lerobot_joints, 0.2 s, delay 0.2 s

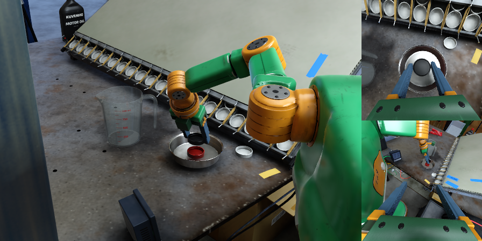R joints 50 61 10 144 -56 88 5, 246 -85 326, 29 75 -60, 96 -27 12, 80. L joints 96 -7 118 90 116 72 -115, 456 306 72, 49 -18 -85, -37 -93 -1, 48. Torso joints 890. Camera -499 283 640, 88 6 -48, 8 -100 2
{"right_j1.pos": 50.4, "right_j2.pos": 61.1, "right_j3.pos": 10.1, "right_j4.pos": 143.7, "right_j5.pos": -55.9, "right_j6.pos": 87.7, "right_j7.pos": 4.9, "right_grip.pos": 100, "left_j1.pos": 95.7, "left_j2.pos": -7.1, "left_j3.pos": 118.4, "left_j4.pos": 90.3, "left_j5.pos": 116.4, "left_j6.pos": 72.1, "left_j7.pos": -115.3, "left_grip.pos": 60, "t1.pos": 889.8}

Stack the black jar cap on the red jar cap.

{"right_j1.pos": 50.5, "right_j2.pos": 61.1, "right_j3.pos": 9.9, "right_j4.pos": 143.7, "right_j5.pos": -55.9, "right_j6.pos": 87.7, "right_j7.pos": 4.9, "right_grip.pos": 100, "left_j1.pos": 94.8, "left_j2.pos": -6.8, "left_j3.pos": 118.9, "left_j4.pos": 89.4, "left_j5.pos": 117.2, "left_j6.pos": 71.5, "left_j7.pos": -115.3, "left_grip.pos": 55, "t1.pos": 889.8}
